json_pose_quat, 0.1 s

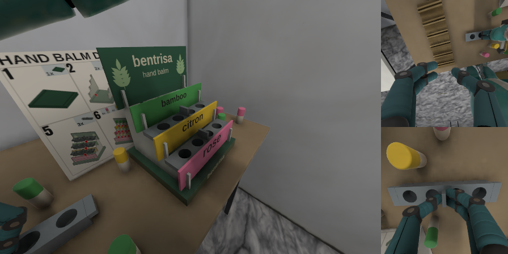R 366 170 48, 0 0 -100, -25 97 0, 5, tips 0 -12 147, 12 10 148, -12 10 148. L 270 399 342, 0 1 -100, 3 -100 -1, 26, tips 0 22 145, 12 -21 146, -12 -21 147. Base. Head -30 33. Camera 185 -44 292, 73 -42 -55, -50 -87 0
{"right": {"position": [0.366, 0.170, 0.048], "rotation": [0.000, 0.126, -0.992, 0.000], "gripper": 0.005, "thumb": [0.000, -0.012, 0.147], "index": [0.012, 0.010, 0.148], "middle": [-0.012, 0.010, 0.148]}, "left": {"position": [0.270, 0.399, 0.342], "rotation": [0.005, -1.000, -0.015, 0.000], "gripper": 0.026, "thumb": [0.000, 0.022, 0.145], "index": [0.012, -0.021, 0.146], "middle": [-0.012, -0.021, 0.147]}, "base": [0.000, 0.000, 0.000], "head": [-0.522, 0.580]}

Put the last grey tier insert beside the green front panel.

{"right": {"position": [0.366, 0.170, 0.053], "gripper": 0.000, "thumb": [0.000, -0.003, 0.143], "index": [0.012, 0.003, 0.145], "middle": [-0.012, 0.003, 0.145]}, "left": {"middle": [-0.012, -0.022, 0.146]}}
